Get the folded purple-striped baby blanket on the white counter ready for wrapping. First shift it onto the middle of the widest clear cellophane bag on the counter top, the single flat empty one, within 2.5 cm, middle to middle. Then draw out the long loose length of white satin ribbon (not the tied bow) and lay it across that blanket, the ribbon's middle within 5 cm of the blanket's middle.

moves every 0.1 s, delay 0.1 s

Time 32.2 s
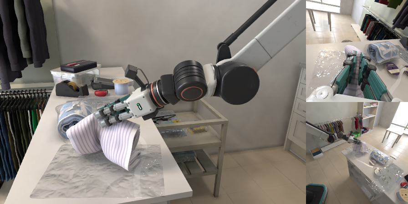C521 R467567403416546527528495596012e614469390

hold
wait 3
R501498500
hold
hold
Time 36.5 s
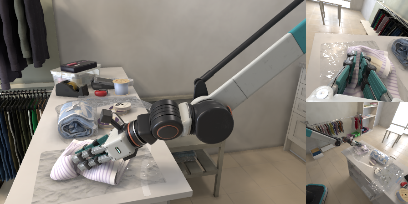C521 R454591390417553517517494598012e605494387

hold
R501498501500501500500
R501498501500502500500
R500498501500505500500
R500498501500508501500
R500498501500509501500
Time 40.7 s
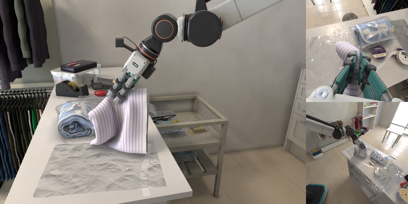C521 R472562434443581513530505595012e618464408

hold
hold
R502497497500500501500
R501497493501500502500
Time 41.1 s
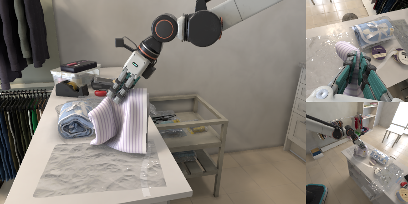C521 R472562433442581513529505595012e618464408

R499497487502499503500
R497496481503499504500
R497496475505499506500
R497497472506500508500
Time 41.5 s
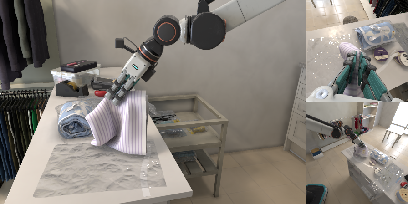C521 R471561426437576517528502596012e618463404

R497500471507500511500
R497503472508500513500
R497507472508499514500
R497511472507499514500
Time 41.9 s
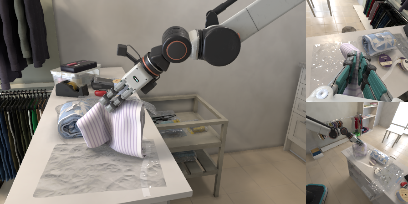C521 R469562414426563524528497596012e617464396

R498514474505499512500
R498516476503500509500
R497519478501500505500
R496522480
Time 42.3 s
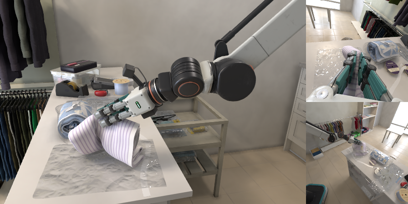C521 R467570403417549527529495596012e613472390

R496524482
R497525485500500499500
R498525488499500497500
R499524490
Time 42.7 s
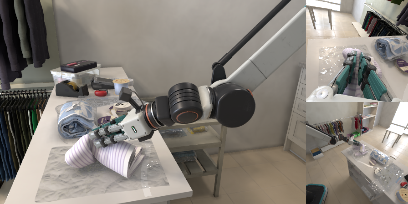C521 R464582395417549527529495596012e609482386

R499520494499499497500
R500516497
R501510499500500498500
R501505499
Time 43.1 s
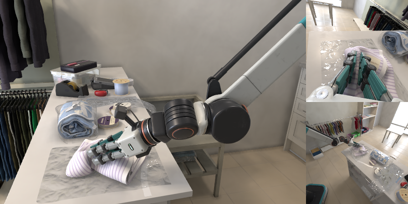C521 R463591393419552526528495596012e607488385

R501502499
hold
hold
hold
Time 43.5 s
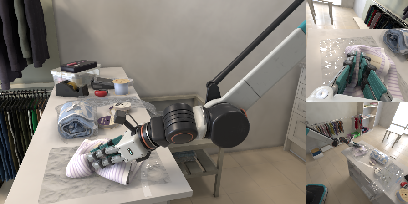C521 R463592392419553527528494596012e606489385

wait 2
R500498500499501500500
R499498499499502500500
R497499498500503500500
R495499496500505500500
R493499494500507500500
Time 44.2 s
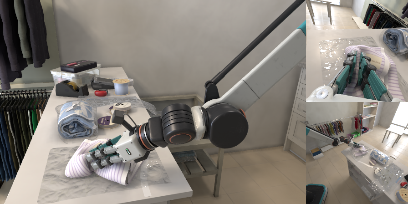C521 R462592392421553530533495594012e606491383

R492498493500508500500
R492498494500507500500
R494498496500506500500
R497498497500505501500
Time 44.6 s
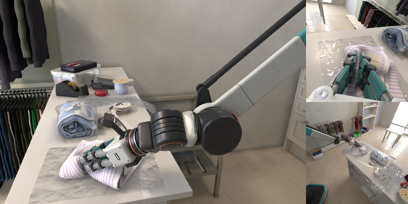C521 R458592389424553538541494591012e605498380

R499497498500503501500
R500498499
hold
hold
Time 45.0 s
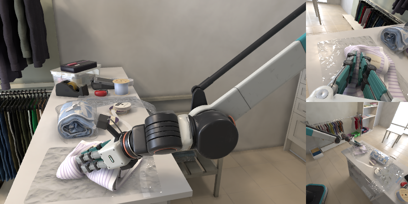C521 R457592389425553541545494589012e605499379

R500498498499501500518
R499497495499501500536
R498497493
R497496493500500500540
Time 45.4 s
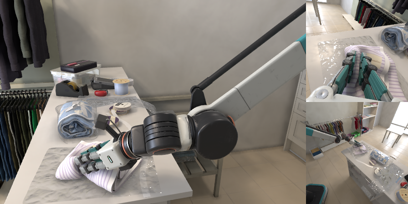C521 R456592386426553541545495589042e605500378

R497496494500500500524
R498497495
R499497497
R500496499
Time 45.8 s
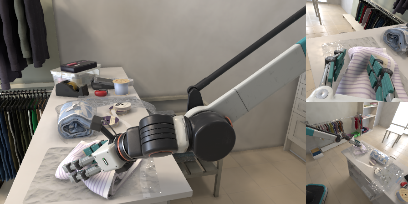C521 R455591384426553541545495589066e605502377

R501492500
R502487501500500501506
R503479503
R503472505
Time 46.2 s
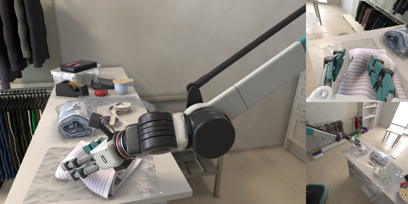C521 R455588384426553541545495589072e606498377

R505468511500499500500
R507468519500498500506
R510473531499497501500
R513480541498496501500
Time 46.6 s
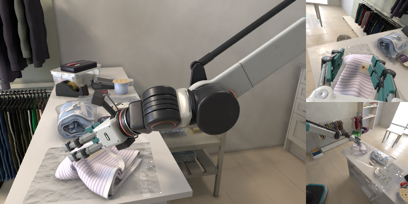C521 R457575391425553539543495590078e608484382

R515485547498496501500
R516488549499496501505
R517490550499496501500
R517492550498496500500
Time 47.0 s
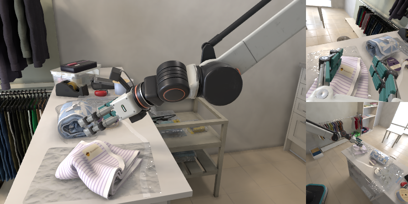C521 R463569411422553533538498593083e612472394

R517496550498497500500
R517502550
R517507550
R517511549500501500500
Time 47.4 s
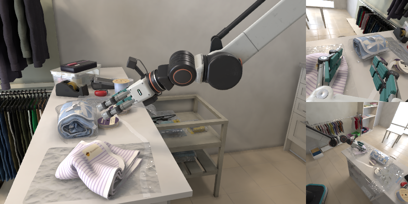C521 R470570434420553529534500594083e615468406

R517513549
R517513548500502500500
R516511545
R514510538500502500500
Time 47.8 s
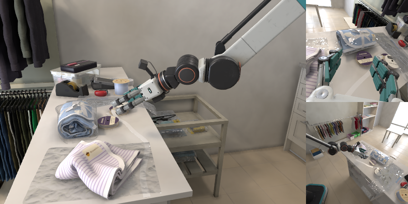C521 R477576455421553530536500593083e616471417

R510507527
R507503516
R504500507
hold
